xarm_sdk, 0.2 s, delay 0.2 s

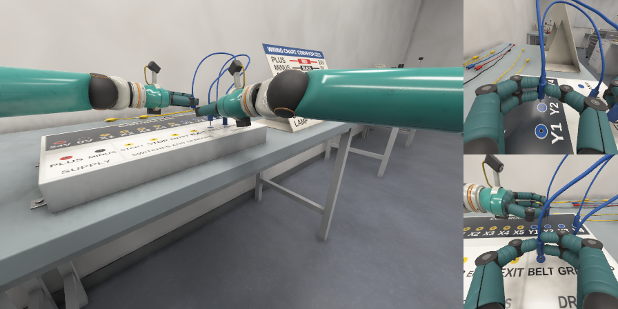R 690 57 893, 74 63 -24, 66 -76 2, 5, tips 0 -13 130, 12 7 130, -12 11 132. L 785 113 903, 67 -72 -17, -73 -68 2, 7, tips 0 14 130, 12 -11 131, -12 -11 131. Base. Head 0 23. Camera 193 0 984, 92 0 -39, 0 -100 0
right.set_servo_cartesian([689.7, 56.6, 893.1, 175.4, -75.9, 45.4])
right.set_gripper_position(34)
right.move_thumb(0.0, -13.0, 130.2)
right.move_index(11.5, 7.3, 129.9)
right.move_middle(-11.5, 10.8, 131.7)
left.set_servo_cartesian([784.8, 112.6, 902.8, 173.2, -80.0, -40.1])
left.set_gripper_position(49)
left.move_thumb(0.0, 13.5, 130.0)
left.move_index(11.5, -10.7, 130.6)
left.move_middle(-11.5, -11.0, 131.0)
base.move(0.0, 0.0, 0.0)
head.move(0.0, 23.0)

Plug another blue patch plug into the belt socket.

right.set_servo_cartesian([691.3, 58.7, 884.0, 174.4, -75.9, 46.4])
right.set_gripper_position(0)
right.move_thumb(0.0, 6.4, 115.4)
right.move_index(11.5, -6.0, 121.1)
right.move_middle(-11.5, -7.5, 120.5)
left.set_servo_cartesian([784.7, 112.6, 903.3, 173.4, -80.0, -40.3])
left.set_gripper_position(0)
left.move_thumb(0.0, -5.2, 116.5)
left.move_index(11.5, 3.2, 121.5)
left.move_middle(-11.5, 5.5, 119.9)
